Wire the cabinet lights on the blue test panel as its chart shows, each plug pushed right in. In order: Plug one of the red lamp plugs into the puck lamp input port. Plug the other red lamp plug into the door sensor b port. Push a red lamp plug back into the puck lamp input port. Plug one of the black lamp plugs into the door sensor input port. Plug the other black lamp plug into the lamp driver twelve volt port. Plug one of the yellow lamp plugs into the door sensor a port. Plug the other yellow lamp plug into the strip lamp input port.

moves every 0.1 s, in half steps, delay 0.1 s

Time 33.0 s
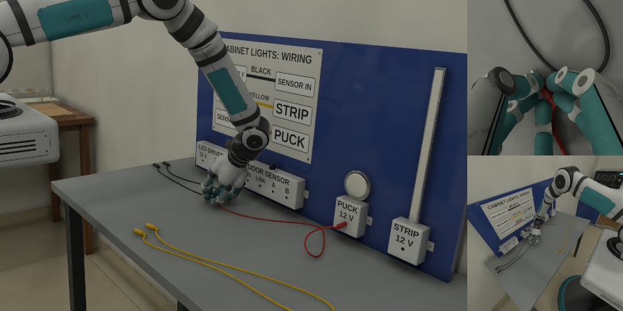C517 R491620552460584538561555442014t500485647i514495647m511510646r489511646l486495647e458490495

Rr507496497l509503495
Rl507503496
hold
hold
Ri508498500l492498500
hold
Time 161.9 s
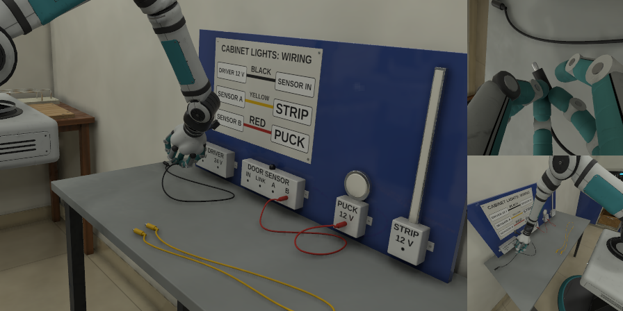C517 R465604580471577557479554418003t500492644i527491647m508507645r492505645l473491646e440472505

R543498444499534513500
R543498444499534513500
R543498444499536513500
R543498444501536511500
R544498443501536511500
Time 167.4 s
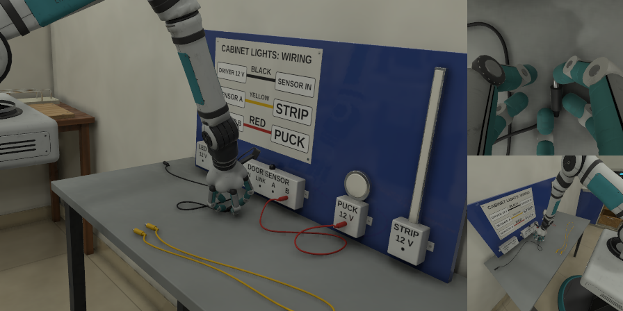C517 R503619540514588545474547416037t500474647i525492647m515522646r485522644l475492646e452473489

R497502497m503504503r493512506
R499500499503502500500m503503502
R500494500504504498500r494511505
R501486501504504498500m502501501r494509504
R503478503507506498500m499498499r495507503
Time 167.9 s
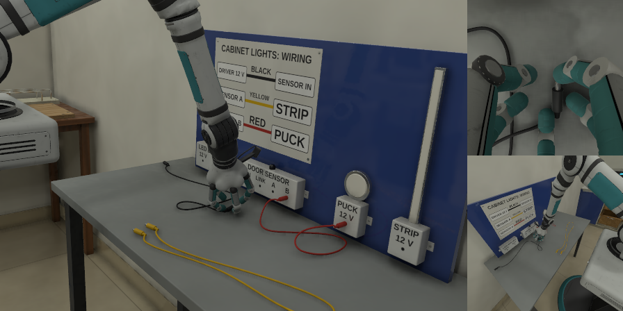C517 R503617540515587546473549417043t500474647i525492647m518525648r483527648l475492646e452472488

R504472504508508497500m497496499r498502501
R506468503506508497500r504493498
R504470504504508498500m498498499r505490497
R503480503504506498500r505491497
hold
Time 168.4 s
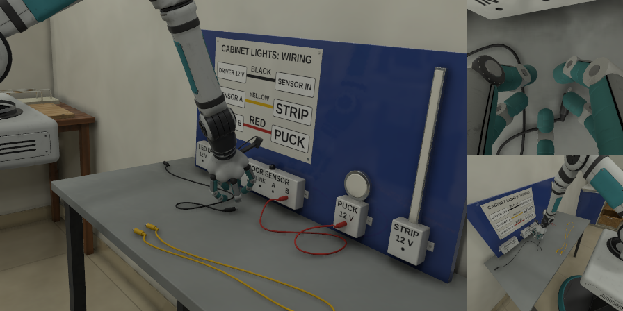C517 R505610542520584550468554422039t500474647i525492647m515521647r483524648l475492646e449468487

R500496497
hold
hold
R492486488t500497500i503499500m502503500r498503500l497499500
R485474478t500493500i506498500m504506500r496506500l494497500
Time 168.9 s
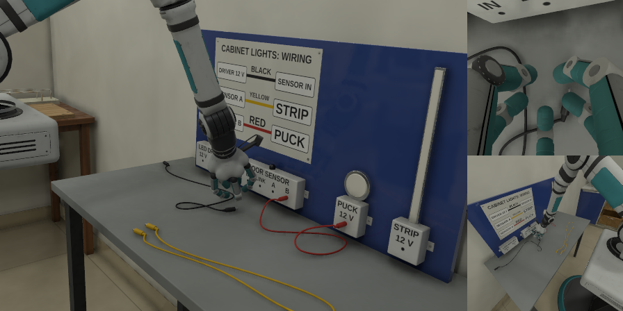C517 R505609541520584550468554422036t500474647i525492647m515521647r485521647l475492646e449467487

R482466473t500491500i509497500m506507500r494507500l491497500
R482468473
R483468474i504499500l496499500
R486472477
R491482483
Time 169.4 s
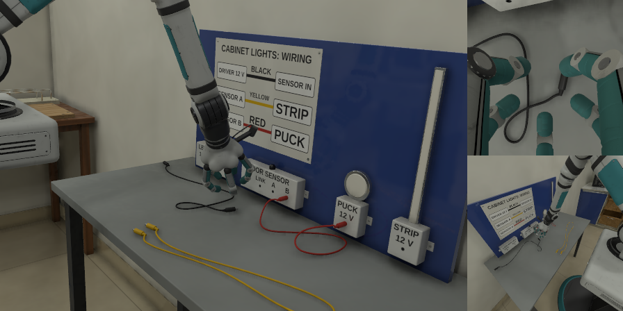C517 R500601535521584550468554422055t500465647i534489647m521529647r479528647l466489646e444460482

hold
R499498499
hold
R497500497501502501500t500498500i502500500m501501500r499502500l499499500
R488508489499512504500t500495500i505498500m503504500r497504500l495498500
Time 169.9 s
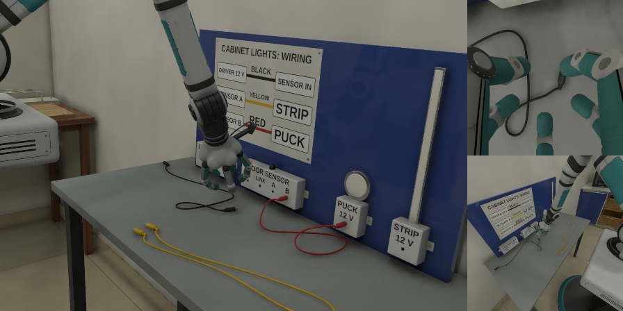C517 R499600534521584550468554422055t500464647i534489647m521529647r479529647l466489646e443458480

R481514480495528509500t500492500i508497500m505507500r495507500l492497500
R482512484492546512500t500493500l493498500
R488506492489560515500
R490504496488566516500m501502500
R493502496491566513500
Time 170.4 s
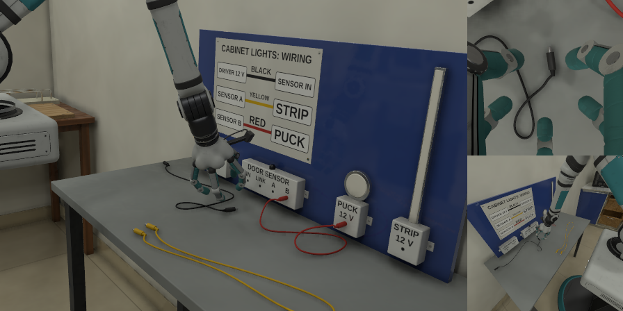C517 R496603530528589535435545438072t500456647i542486647m526536647r474535647l458486647e440456483

R494500497495552509500
R497500497497536506500
R498500496496528504500
R498500496496526504500
R497500500497530506500
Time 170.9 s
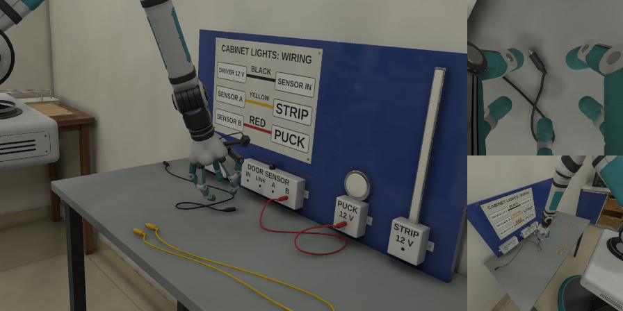C517 R496603529532593519413537467073t500455647i542486647m526536647r474536647l458486647e436456488

R496502499496544507500
R497504497495560509500
R499504499495568509500
R499504499498570509500
R500504500499570507500
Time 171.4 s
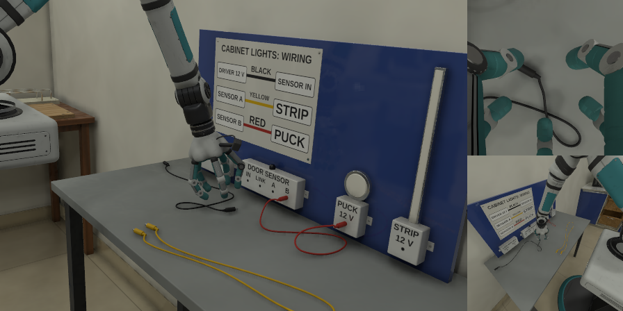C517 R495605529529596500405529514073t500455647i542486647m526536647r474536647l458486647e435458493

R501504499496570507500
R503506500496570507500
R504504501498568509500
R504504501498568509500
R503504500498570509500
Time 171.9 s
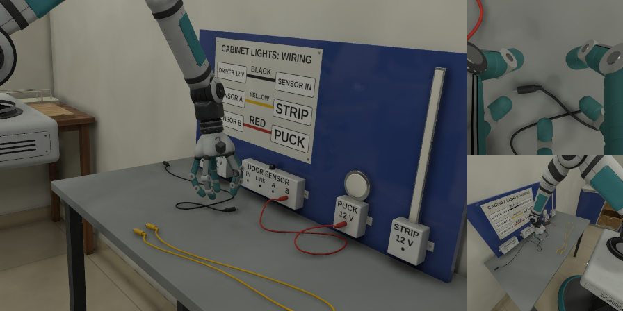C517 R495606529516597482432524569073t500455647i542486647m526536647r474536647l458486647e438464498

R504504501498570509500
R507502501498568509500
R507504501496568510500
R506504500496568513500
R507504501497568516500
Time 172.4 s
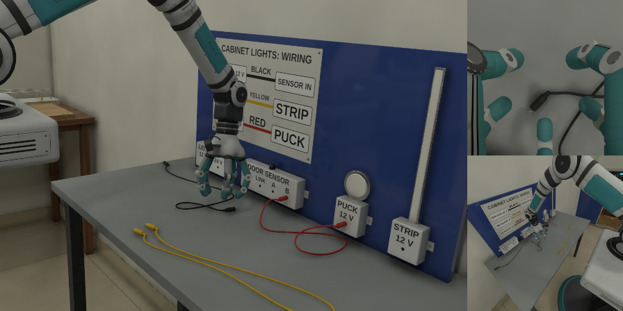C517 R496608530493597475486523596073t500455647i542486647m526536647r474536647l458486647e444473500

R510506501495564514500
R519512509496540510500
R523516516499516504500
R515512511501504501500
hold
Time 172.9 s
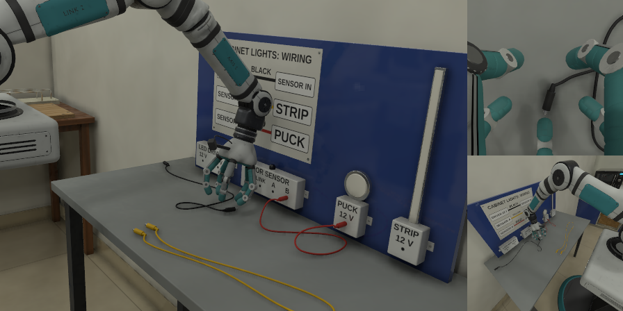C517 R500611533475594479521527594073t500455647i542486647m526536647r474536647l458486647e452485500

hold
hold
R513508506500500500500
R523520510
R517524505
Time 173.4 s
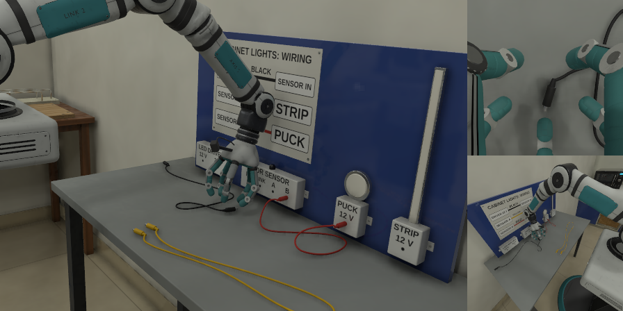C517 R502612534475594479521526594073t500455647i542486647m526536647r474536647l458486647e453487501

R506520500
R499514499
R497510497
R494506495
R490502491
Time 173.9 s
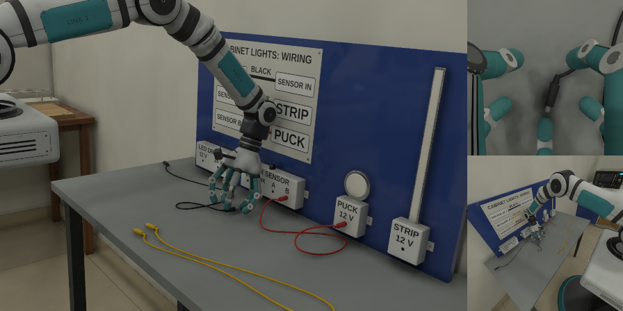C517 R503617534475594479521526594073t500455647i542486647m526536647r474536647l458486647e455493501

R485500487r500501500
R482498484
R491490489
R500478497
R501466501
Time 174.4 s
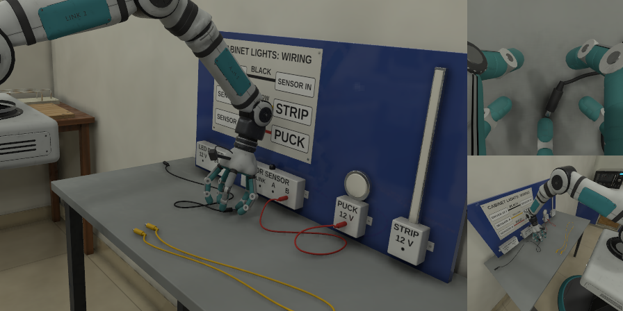C517 R500616532475595479521526594073t500455647i542486647m526536647r474536647l458486647e454489501

R500460500
R500472497
R500488497
hold
hold
R497498503491478489500t500503500i496501500m498497500r502497500l503501500
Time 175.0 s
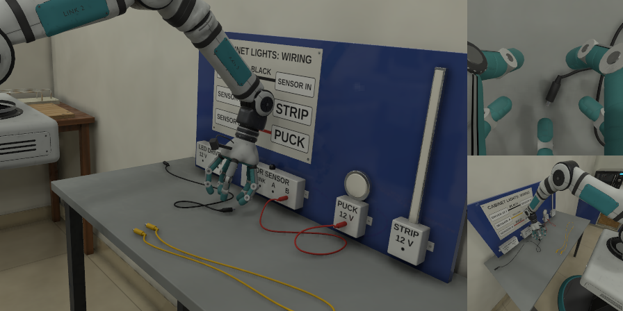C517 R501610532475594479521526594073t500455647i542486647m526536647r474536647l458486647e453485500

R497498506482456475500t500507500i493503500m496494500r504494500l507502500
R493496507477446471500t500510500i490503500m494492500r506491500l509503500
R494496503477442471500t500511500i489504500m493491500r507491500l511503500
R496498502479438473500t500511500i489504500m493491500r507491500l511504500
R494500500480436477500t500504499i494502498m497495498r504495498l505502498
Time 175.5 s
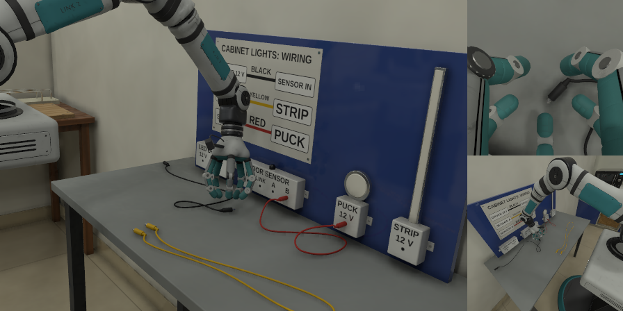C517 R501610533503592461492539592054t500466647i533489647m521529647r479528647l466489647e445481507

R496500499482436478500t500514494i480506491m488484491r512483491l519506491
R496500499484434482500t500502500i498501500m499498500r501498500l502500500
R496498499485434487500t500502500i497501500m498498500r502498500l502501500
R496498496487434488500t500510496i487504493m492489494r508489493l513504494
R498498496490432493500t500499501i504499502m502502502r498503502l497499502
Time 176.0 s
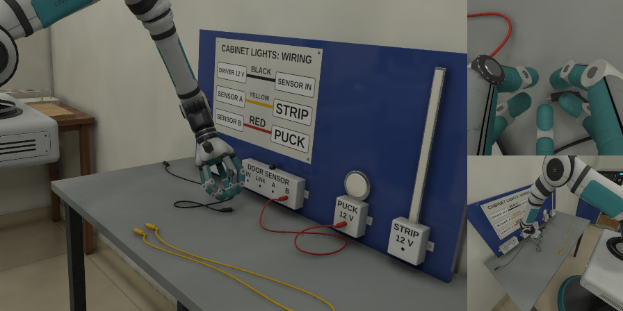C517 R501610533544582462451557566031t500475645i521493645m514519644r487518645l478493644e436476511

R498498496491430498500t500503500i496501499m497496499r503496499l504501499
R500498494493430502500t500493504i511497505m506508505r493509505l491497505
R498498496494432503500l494498503
R500496497495434506500i507498503
R501496496495434509500
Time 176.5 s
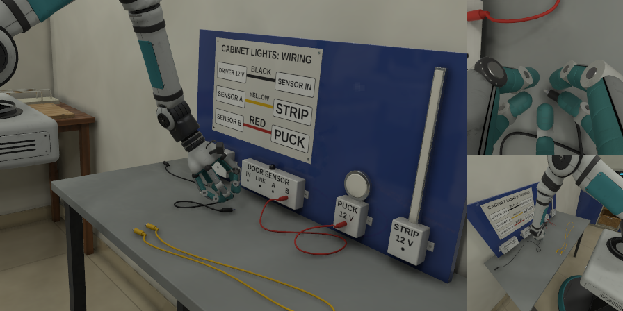C517 R501610534561579491424561520030t500476646i522493645m514518645r487518645l478493645e434468507

R501498499495438512500t500499500
R501498501495444512500
R501496501496464507500
R501496499499486501500
R500498500500496500500
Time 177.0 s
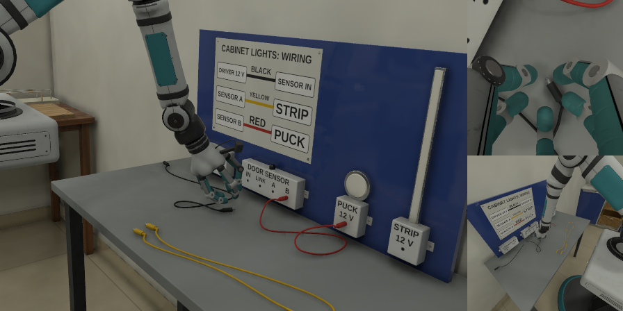C517 R501610535552584516420554476036t500474647i524492647m515521646r485521646l476492646e438464498

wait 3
R500498497
hold
R501498496
hold
hold
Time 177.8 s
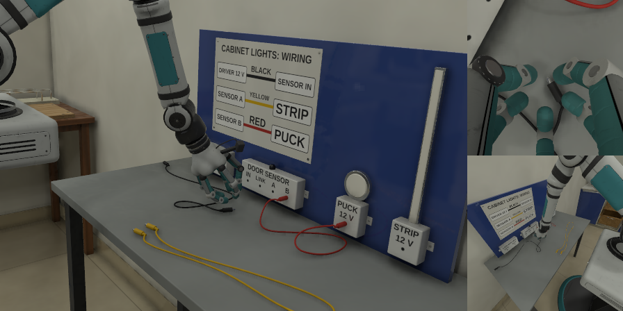C517 R501610535552584516420554474036t500474647i524492647m515521646r485521646l476492646e438464497

hold
R497518503t500498500i502499500m501502500r499501500l498500500
R496538504
R497540503
R499528501
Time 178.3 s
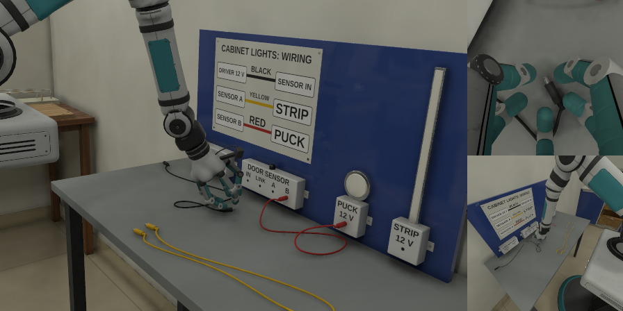C517 R501615535552584516420554474038t500472647i526492647m516522646r484522646l474492646e440467499

R499516499
R498508496
hold
R500502497r500501501
Rm501501501
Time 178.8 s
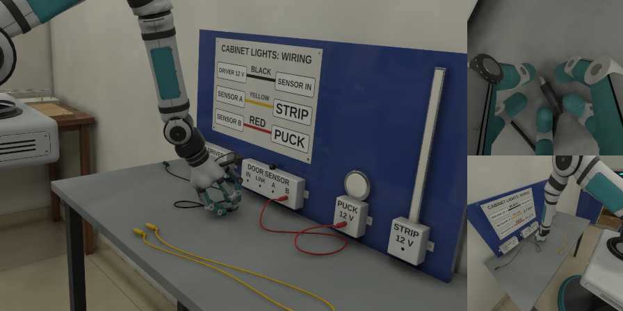C517 R501619536552584517420554474038t500472647i526492647m516521646r483521646l474492646e441470501

hold
Rt500502500i498500500m500501501r501501501l501500500
R497502497t500505500i495502500m498498501r503498501l505501500
R494504497t500508500i492503500m496495501r505495501l508502500
R493506496t500510500i490503500m494493500r506493500l510503500
R494506495t500510500m493493500r504497500l510503500
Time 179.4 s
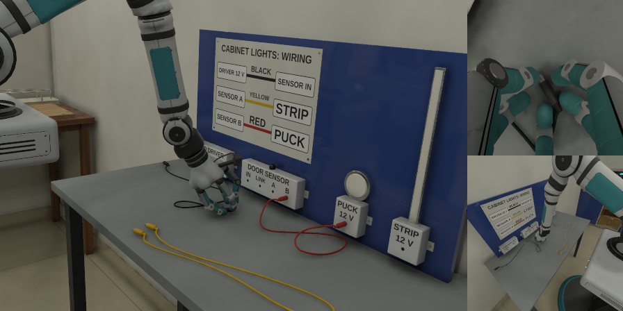C517 R500619536552584517420554474026t500479647i521493647m513516646r487516647l479493647e441471502

R496506496t500505500i494502500m499502500r501501500l505502500
R497506497i497501499m498500500r503500500l502501499
R496506496t500505497i491503495m493494496r508494496l508503495
R496506496t500511494i484505490m488488492r512488492l515505491
Rt500514492i481506488m485486488r515485488l519506488
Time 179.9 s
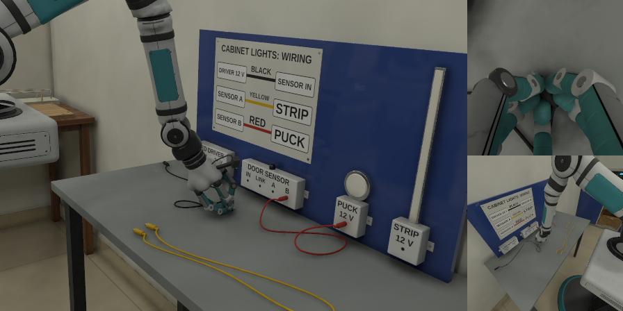C517 R499620535552584517420554474011t500488645i511496645m511509645r489509645l489496645e441471502

Rt500507496i490504494m491492494r509492494l510504494
R500502497t500503498i496502498m495497497r505497497l503502498
Rt500502499i498502499m495498498r504498498l502501499
hold
Rm495498498
Ri509498501l490498502
Ri508498500l492498500
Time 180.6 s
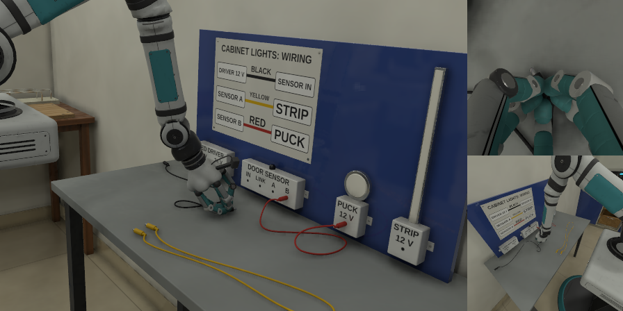C517 R499620535552584517420554474008t500488645i510496645m510508645r491508644l490496644e441472502

Ri508498500l492498500
Ri510498501l490497501
Rt500502499i510497502m495499498l490497502
hold
hold
